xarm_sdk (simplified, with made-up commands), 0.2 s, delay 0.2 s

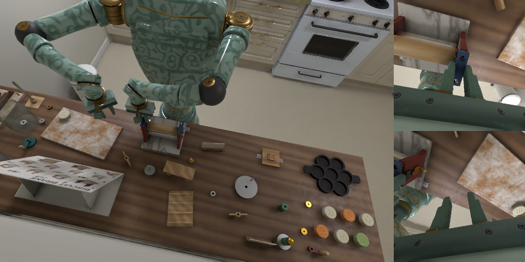R 357 -223 220, -8 0 -100, 60 -80 -5, 30. L 322 -86 168, -1 0 -100, -1 -100 0, 17. Base. Camera 804 178 1014, -49 -2 -87, -17 98 8
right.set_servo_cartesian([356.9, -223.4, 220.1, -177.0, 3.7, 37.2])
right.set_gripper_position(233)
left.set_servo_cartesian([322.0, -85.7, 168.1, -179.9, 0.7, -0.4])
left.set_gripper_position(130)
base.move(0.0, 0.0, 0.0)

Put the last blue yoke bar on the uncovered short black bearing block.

left.set_servo_cartesian([321.7, -86.5, 163.1, -180.0, 0.7, -0.4])
left.set_gripper_position(0)
